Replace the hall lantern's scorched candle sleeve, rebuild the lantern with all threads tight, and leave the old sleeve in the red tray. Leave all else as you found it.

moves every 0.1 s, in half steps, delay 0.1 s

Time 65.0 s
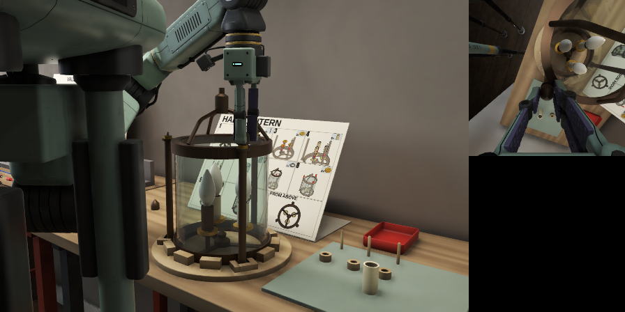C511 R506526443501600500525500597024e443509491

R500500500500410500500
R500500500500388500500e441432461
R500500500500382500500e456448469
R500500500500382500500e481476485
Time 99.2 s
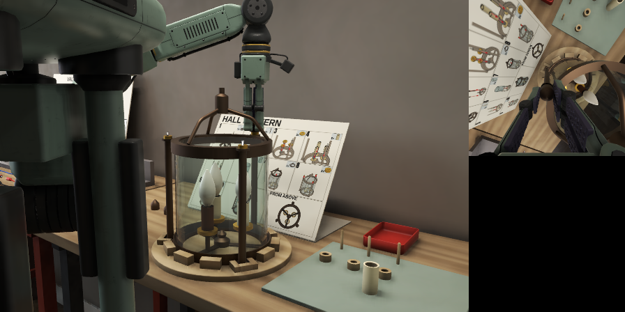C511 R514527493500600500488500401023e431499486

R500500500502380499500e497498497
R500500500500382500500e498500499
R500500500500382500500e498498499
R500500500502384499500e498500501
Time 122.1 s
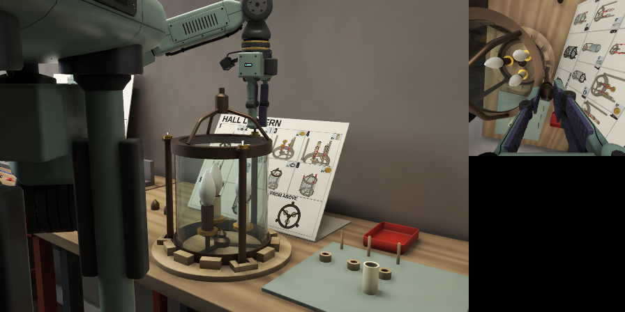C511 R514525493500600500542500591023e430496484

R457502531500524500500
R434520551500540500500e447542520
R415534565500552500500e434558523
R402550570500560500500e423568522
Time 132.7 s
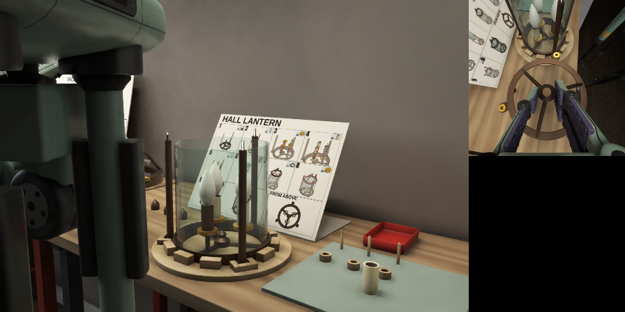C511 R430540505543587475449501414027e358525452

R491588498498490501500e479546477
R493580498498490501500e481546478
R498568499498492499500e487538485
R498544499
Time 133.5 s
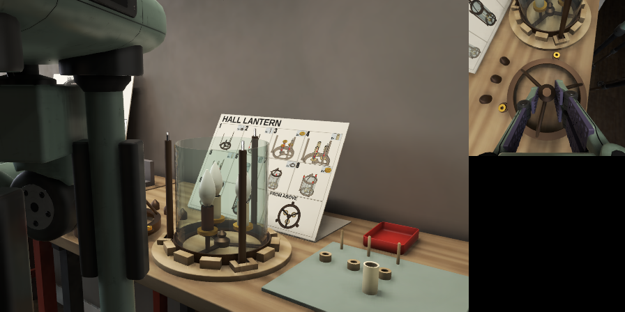C511 R429567505545587479457501410027e352539446

hold
hold
R498496501
hold
hold
R500496500
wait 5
R500500500500500500515
hold
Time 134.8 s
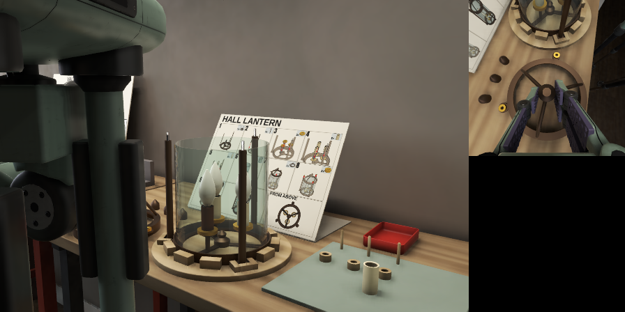C511 R428568505545587479457501410027e352540446

hold
hold
hold
hold
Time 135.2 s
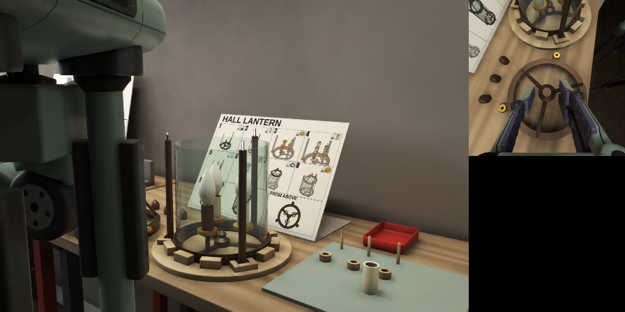C511 R428568505545587479457501410043e352540446

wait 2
R488480503
R481460508500500500497
R481454508502502499500
R494460502506508500500
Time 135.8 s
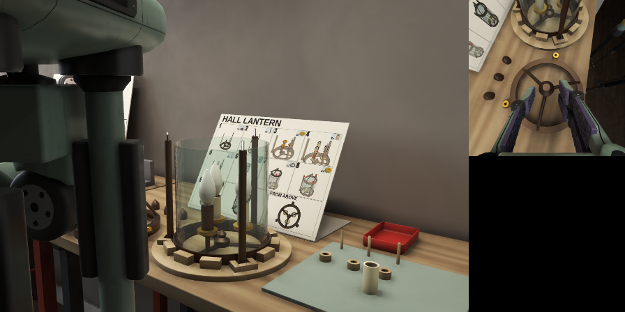C511 R426562506545587479457501410040e352538446

R518460489515524500500
R541456476523540502500
R556452465528552502500
R562450461528554502500e518470526
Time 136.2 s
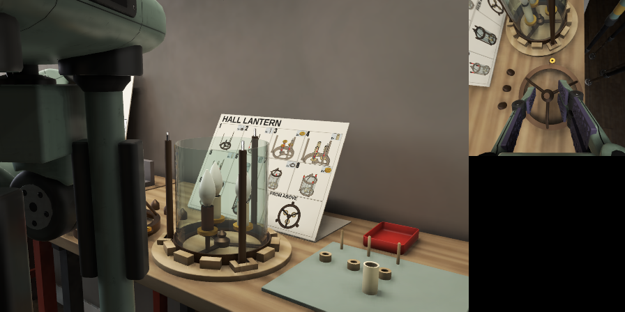C511 R431554503541590482439511421040e354535448

R562450463527556500500e522444517
R564448463528556502500e524442518
R562450461526556503500e530460533
R564450461524558503500e539470547
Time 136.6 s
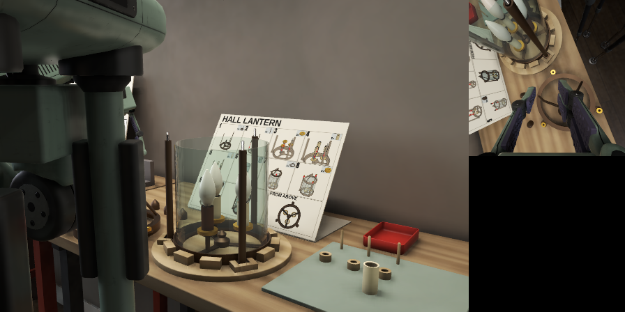C511 R444543495532594486414523455040e358525453

R562452461522558504500e543470548
R563448459522560504500e550464550
R560448457520560505500e554464549
R559450458518558505500e560462547
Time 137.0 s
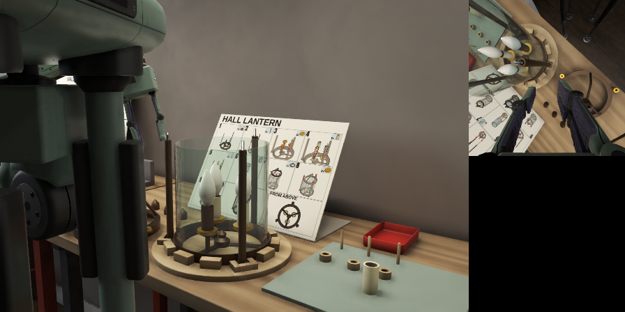C511 R456532486524597490403524499040e367518462

R560452455517560508500e566460547
R559456453515560508500e571460544
R563468450513560509500e574462541
R566482447513560509500
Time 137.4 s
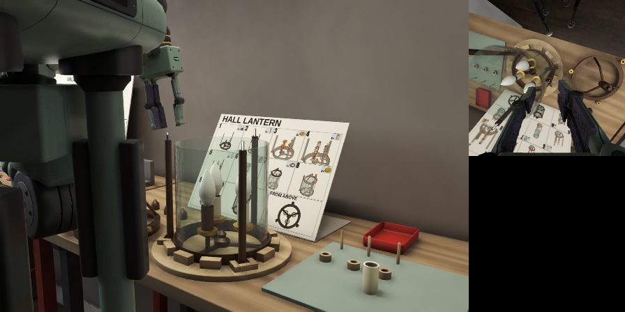C511 R469523477514599494411516543040e381510472

R568496447513560509500
R570510446511562509500
R565528452507560510500
R555544459507556510500e572500533
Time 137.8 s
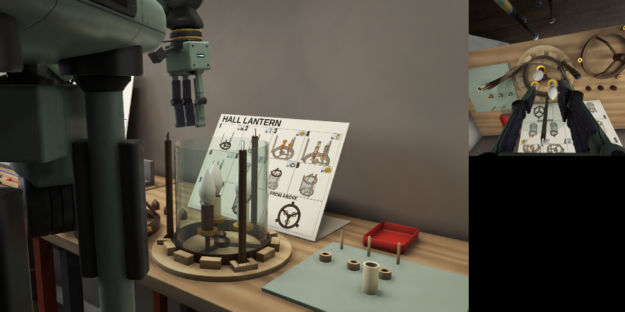C511 R483523466505600498437505578040e398504480

R533562476504540507500e541516526
R514574490503524503500e513532523
R502570499500510500500e497536518
R500552500
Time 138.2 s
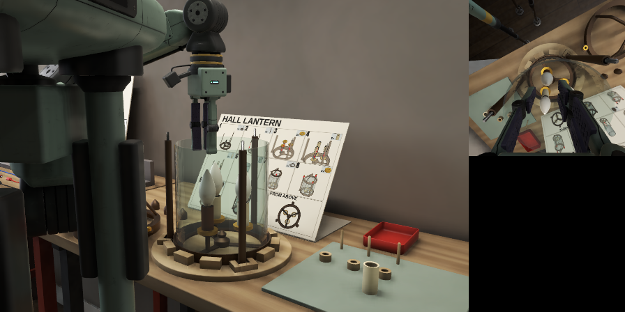C511 R489536461500600501459499591040e409507486

R500528500
R500510500500500500500
hold
hold
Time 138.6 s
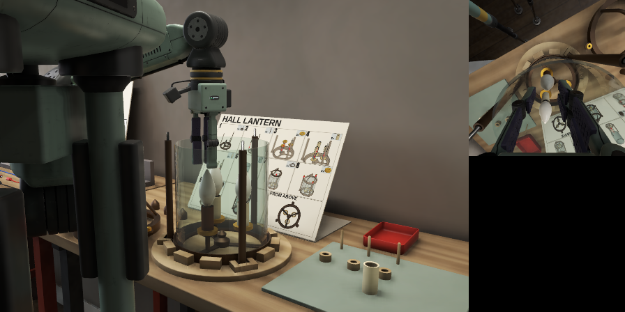C511 R489541461500600500460500591040e408510488

R500518500500520500500
R500540500500538500500
R501558502500532500500
R499560502
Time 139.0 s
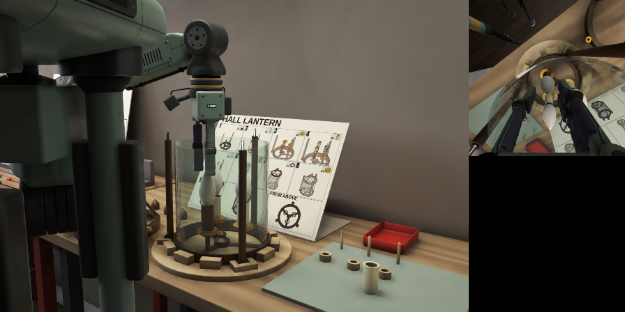C511 R489547461500600500475500597040e409515490

R500552500500502500500e492524507
R500538500e490514503
R500518500
R498506499500500500490
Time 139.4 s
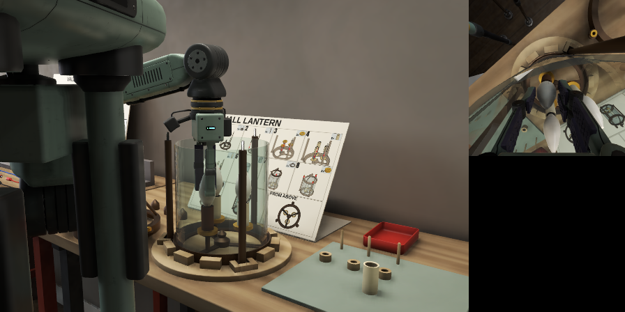C511 R489556461500600500477500597040e408521492

R500500500
R500500500
hold
hold
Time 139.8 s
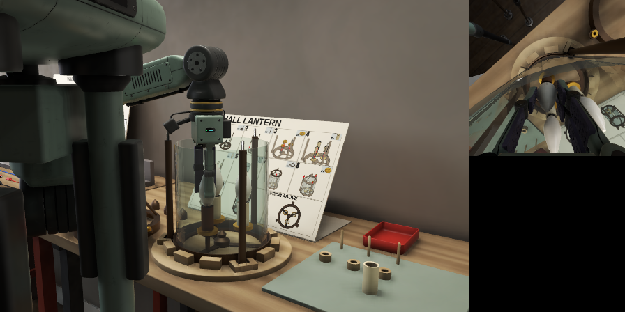C511 R488556461500600500477500597034e407521492

R500500500500500500495
hold
hold
R501500502500454500500
R501500502500406500500
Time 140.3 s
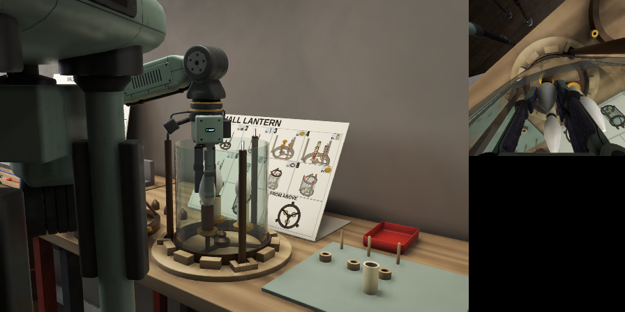C511 R488556461500600500477500597033e407521492

R500500500500384500500e469428457
R501500502500380500500e478450469
R500500500500382500500e490478486
R501500502500382500500e498500501
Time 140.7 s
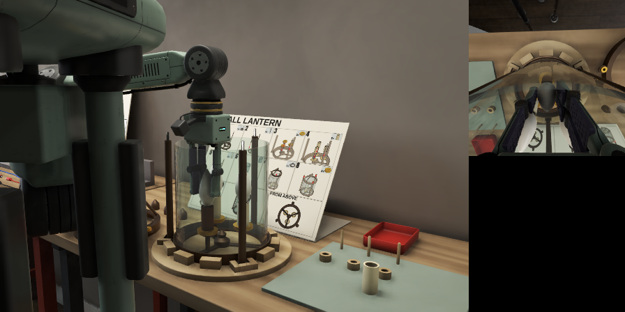C511 R488556461500600500418500557033e403510486

R500500500500384500500e498498499
R500500500500382500500e498502501
R500500500502382499500e498502501
R500500500500380500500e499504502
